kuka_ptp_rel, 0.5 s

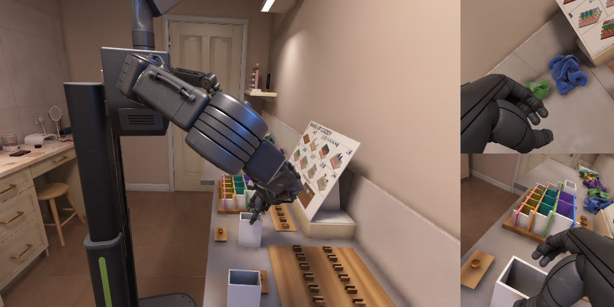R joints 67 64 -104 102 121 -44 -56, 365 -208 106, -33 10 -94, 28 96 0, 53, tips 13 6 105, 20 73 106, 5 71 105, -9 34 55, -18 32 50. L joints 54 104 -57 133 71 -52 40, 401 378 325, 0 0 -100, -100 0 0, 13, tips 13 -26 105, 20 -52 105, 5 -52 105, -9 -34 55, -18 -32 50. Torso joints 935. Base. Camera 146 -783 497, 23 93 -30, 97 -22 4

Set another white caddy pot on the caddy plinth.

R: PTP_REL {A1 -1.09, A2 -0.57, A3 0.19, A4 -0.92, A5 0.16, A6 0.47, A7 -0.88}
R: GRIP(37.0)
R: SET_thumb({thumb_x 0.1, thumb_y 5.5, thumb_z 0.0})
R: SET_index({index_x 0.0, index_y -7.1, index_z 0.0})
R: SET_middle({middle_x 0.4, middle_y -7.2, middle_z 0.1})
L: PTP_REL {A1 0.01, A2 0.11, A3 -0.03, A4 0.08, A5 0.01, A6 0.07, A7 0.01}
L: GRIP(13.6)
